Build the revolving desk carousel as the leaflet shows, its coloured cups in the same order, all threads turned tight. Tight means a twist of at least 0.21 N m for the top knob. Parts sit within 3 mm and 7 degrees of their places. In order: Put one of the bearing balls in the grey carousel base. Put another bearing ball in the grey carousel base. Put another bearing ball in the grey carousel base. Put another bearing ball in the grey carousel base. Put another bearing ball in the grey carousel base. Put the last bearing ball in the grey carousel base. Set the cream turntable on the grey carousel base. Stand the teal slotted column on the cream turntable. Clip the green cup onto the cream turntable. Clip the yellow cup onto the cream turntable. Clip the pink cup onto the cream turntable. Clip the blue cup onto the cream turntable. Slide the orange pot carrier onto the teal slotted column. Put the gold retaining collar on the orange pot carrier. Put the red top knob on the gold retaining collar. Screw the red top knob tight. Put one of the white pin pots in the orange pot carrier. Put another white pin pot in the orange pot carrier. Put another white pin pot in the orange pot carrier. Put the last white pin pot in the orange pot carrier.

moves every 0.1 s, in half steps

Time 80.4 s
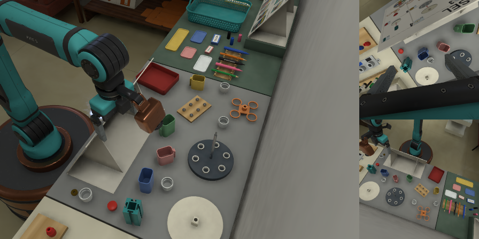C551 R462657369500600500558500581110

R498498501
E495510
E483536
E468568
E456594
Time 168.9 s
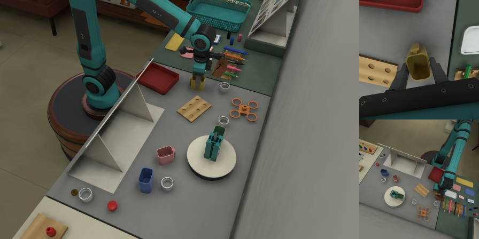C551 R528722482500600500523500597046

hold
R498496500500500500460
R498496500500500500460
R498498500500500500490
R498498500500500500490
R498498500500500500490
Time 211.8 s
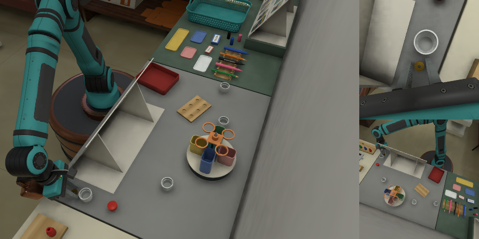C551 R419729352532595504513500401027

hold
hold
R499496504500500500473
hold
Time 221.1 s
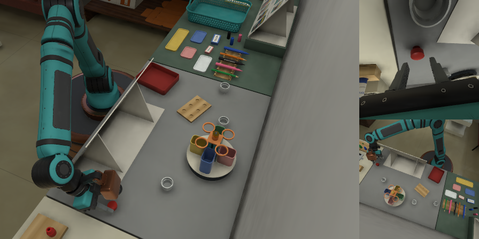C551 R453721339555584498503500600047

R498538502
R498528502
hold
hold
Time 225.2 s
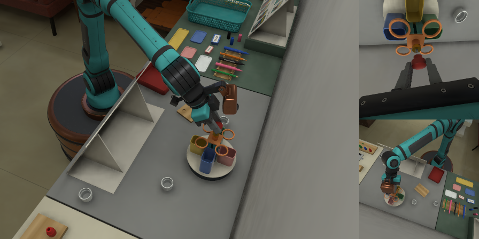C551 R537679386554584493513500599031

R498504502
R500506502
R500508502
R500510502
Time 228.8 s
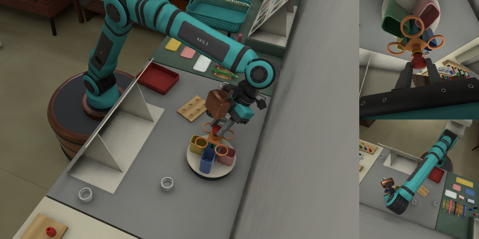C551 R534683385450584477542500409031

hold
hold
R499498502500500500500
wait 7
R499498502500500500510
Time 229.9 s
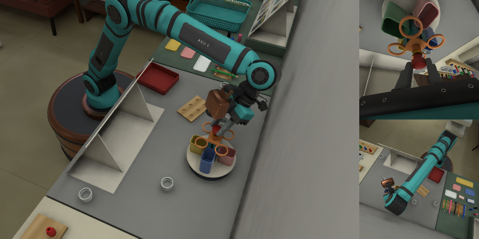C551 R534683385450584478540500409031

hold
hold
hold
R497496501501496498500
R500498500507460488500
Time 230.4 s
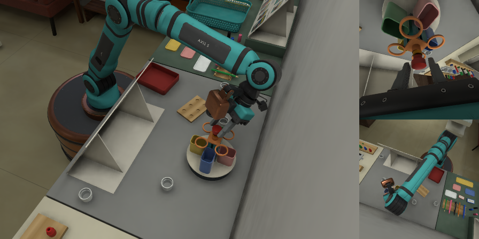C551 R535683385450584477541500409041

R502500501516418479500
R501498503522386473500
R502498504527376475500
R506500503531378480500
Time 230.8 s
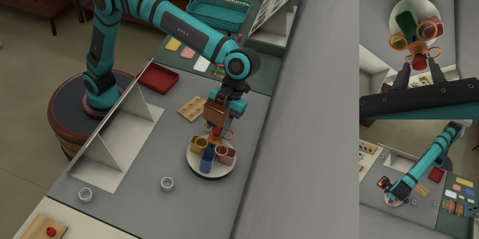C551 R535683385481593468588502453041

R506500501532384486500
R503500503534386492500
R501498504533386499500
R500498506534384504500
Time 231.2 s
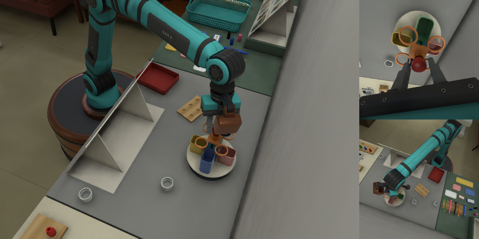C551 R536684385502599483598502521041

R499498506531382510500
R498496506528378513500
R498498504516372513500
R500498503508370509500
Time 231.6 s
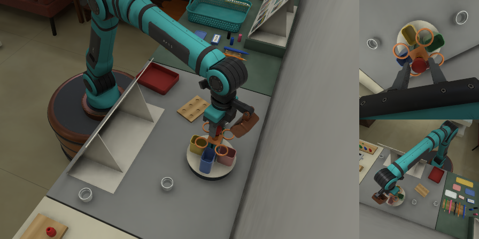C551 R536684386500600499557501582041

R500496503503368503500
R499496503501368502500
R499498503500366500500
R500498502500366500500
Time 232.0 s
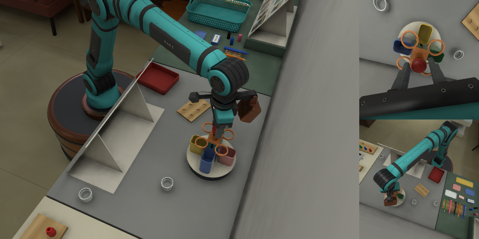C551 R536684386500600500480500598041

R500498502500368500500
R499496502500368500500
R499498502500368500500
R499498502500372500460
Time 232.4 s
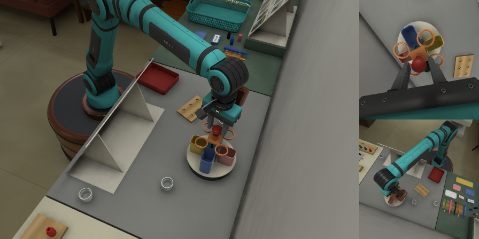C551 R536684386500600499415500553040

R500498503500408500500
R499498503500458500500
R499498503500530500500
R499498502500586500500
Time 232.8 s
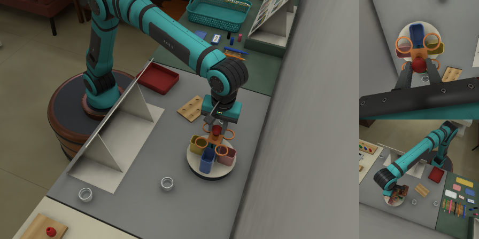C551 R536684386500600499407500537031

R499498503500622500500
R499498503502634499500
R500498503502636499500
R500498503501636498500
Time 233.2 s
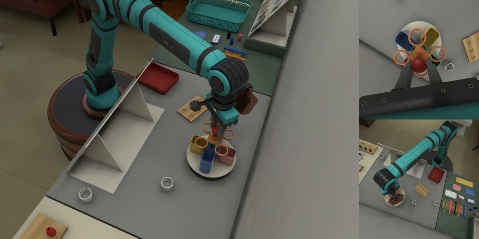C551 R536684386500600500462500593031

R499498502500636500500
R499498504500636500500
R500498504500638500500
R499498504500638500500
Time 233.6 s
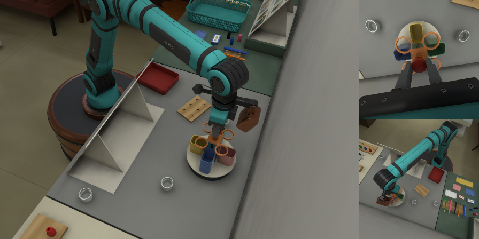C551 R536684386500600500543501590031

R499498503500636500500
R499498503500636500500
R500498503501636499500
R499498504501638498500
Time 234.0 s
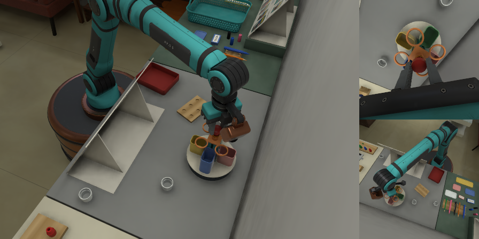C551 R536684386500600500596500529031

R500498504501636498500
R499498504500636500500
R500498504500636500500
R501498504500638498500
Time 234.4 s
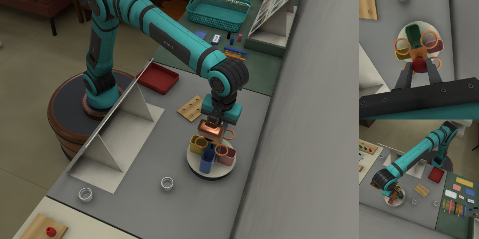C551 R536684386500600500586500448031

R500498504499638498500
R500498503500638500500
R500498503500636500500
R501498503500636500500
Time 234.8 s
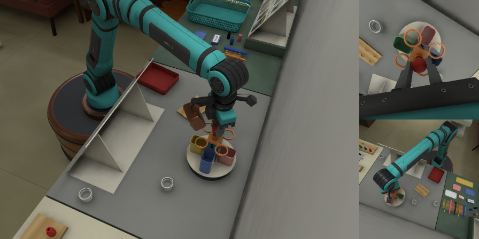C551 R536684386500600500519500402031

R501498504500636500500
R500498504500632500500
R500498504500596500500
R501498502500550500500
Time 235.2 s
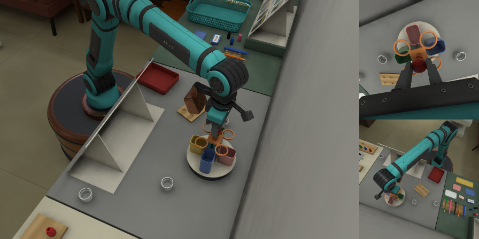C551 R536684386500600500450500413031

hold
hold
hold
R499498503500500500510
hold
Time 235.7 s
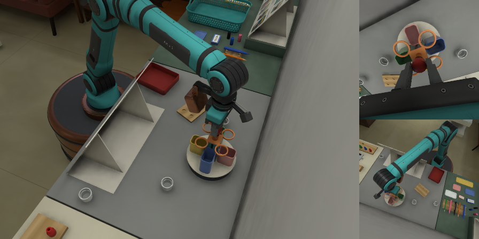C551 R536684386500600500448500415031

hold
R499496503
R499496503500478500500
R499496503500434500500
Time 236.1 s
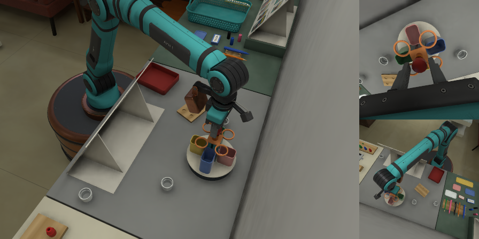C551 R536684386500600500453500412041

R499498503500392500500
R499498503499370498500
R500496502498364499500
R500496502498362500500
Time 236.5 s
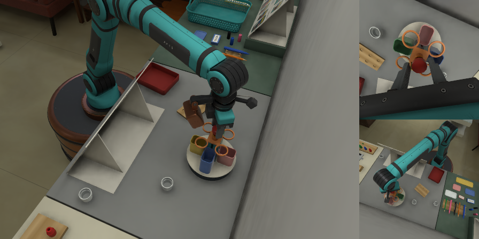C551 R536684386500600500528500404041

R500496502498362500500
R499498502500364500500
R499498502500364500500
R497496503500364500500
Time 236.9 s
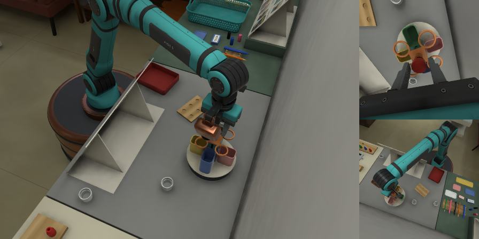C551 R536684386500600500590500456041

R499498503499362498500
R499496503499364498500
R498498502498364500500
R500496502498364500500
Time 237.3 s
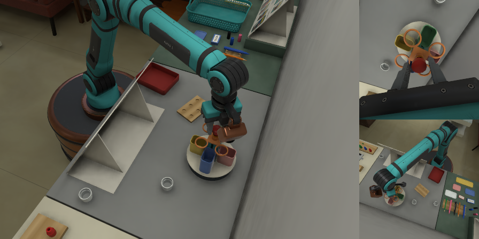C551 R536684386500600500593500537041

R499498502500362500500
R499496502500362500500
R499498502500364500500
R500496503500364500500
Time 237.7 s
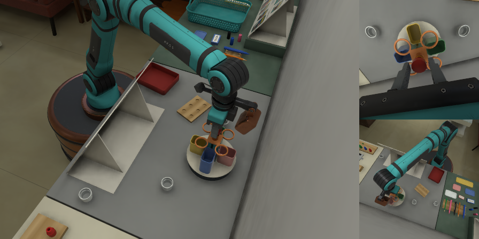C551 R536684386500600500534500594041

R499498503500364500500
R499498502500364500500
R498498502500364500500
R500496502500364500500
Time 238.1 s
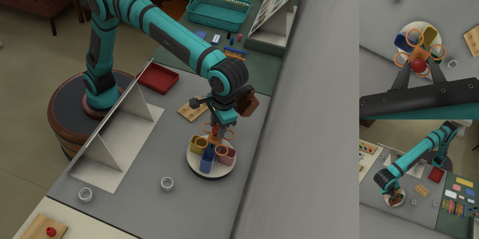C551 R536684386500600499454500589041

R499496502500362500500
R501498503500362500500
R500498503501384501460
R499498503501430502500
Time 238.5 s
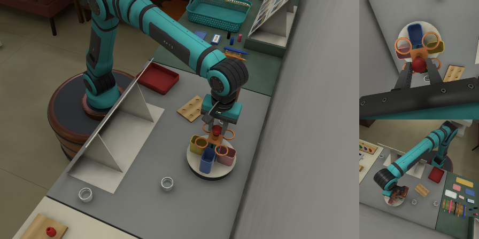C551 R536684386500600500405500531031

R499498503500494500500
R499498502500560500500
R499498502500606500500
R499498503500630500500
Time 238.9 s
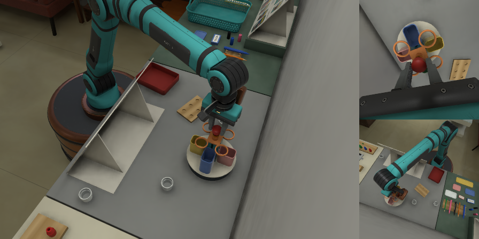C551 R536684386500600500421500561031

R499498503500636500500
R499498501500638500500
R499498502500638500500
R499498502500636500500
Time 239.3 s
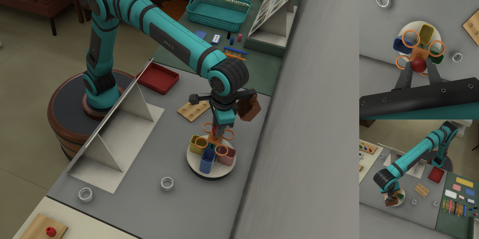C551 R536684386500600500493500600031

R497498504500636500500
R498498504500636500500
R499498504500638500500
R499498503500638500500
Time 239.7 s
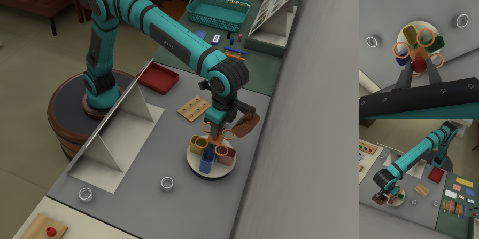C551 R536684386500600500569500572031

R498498504500636500500
R499498504500636500500
R500498504500636500500
R499498504500638500500
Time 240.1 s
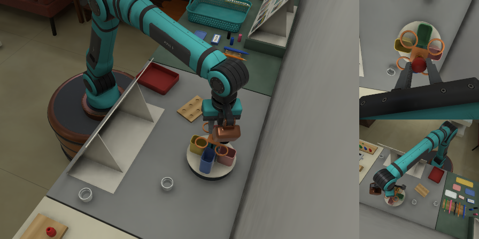C551 R536684386500600500600500498031

R500498504500636500500
R501498504500636500500
R499498504500636500500
R500498504500638500500
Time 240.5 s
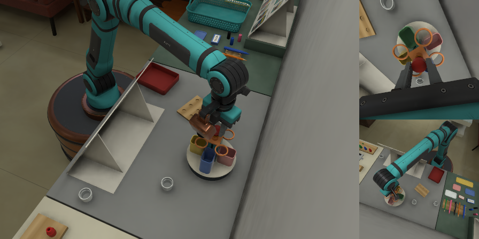C551 R535684386500600500565500424031

R501498504500638500500
R501498503500636500500
R501498503500636500500
R501498504500636500500
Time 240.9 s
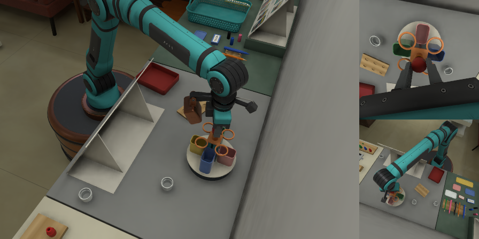C551 R535684386500600500488500401031

R502498504500616500500
R501498504500572500500
R501498502500530500500
hold
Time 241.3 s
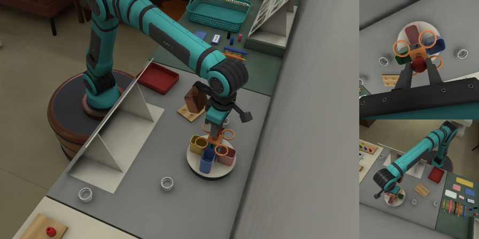C551 R535684386500600500448500415031

hold
hold
R501498502498500501510
hold
hold
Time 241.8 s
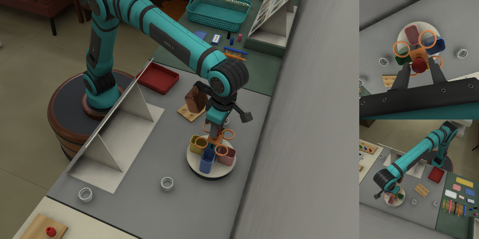C551 R536684386500600500448500415041

R499496503500498500500
R499496503500478500500
R499496503500434500500
R499498503500392500500
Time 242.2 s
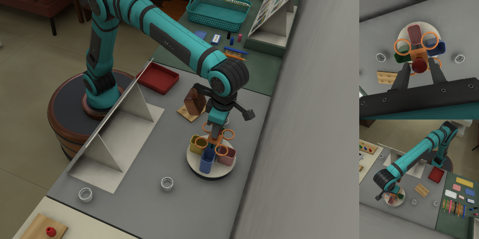C551 R536684386500600500467500405041

R499496503500370500500
R499496502500364498500
R498496502500364498500
R500498502500362500500
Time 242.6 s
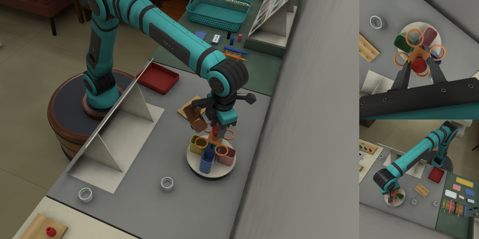C551 R536684386500600500547500412041

R499498502498364499500
R501498503498362499500
R499496504499364499500
R498496504498364501500
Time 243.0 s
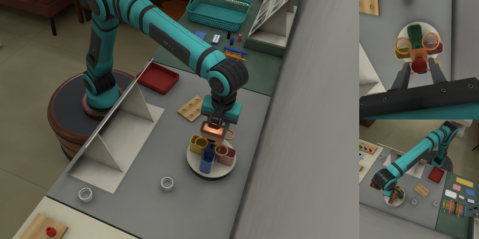C551 R536684386500600500594500466041

R499498503498364501500
R500498502500362500500
R500498502500362500500
R499498502500364500500
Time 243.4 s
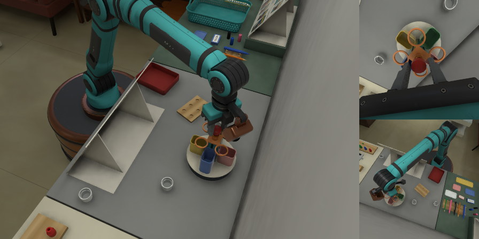C551 R536684386500600500583500556041

R499496502500364500500
R499496502500364500500
R498496501500364500500
R499498503500364500500
